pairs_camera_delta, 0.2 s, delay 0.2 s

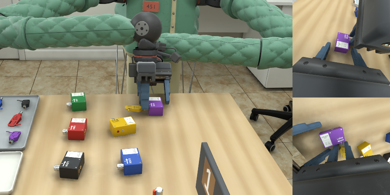R -5 17 1050, -2 98 20, 8 21 -98, 21. L 23 6 1096, 5 85 -53, -100 0 -9, 66. Camera 1337, 4 -88 -47

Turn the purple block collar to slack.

R: position x=+1 y=+5 z=+3 rotation rx=-2.0 ry=+0.0 rz=-0.1 | L: position x=+0 y=+4 z=-1 rotation rx=+0.1 ry=+0.0 rz=+0.0
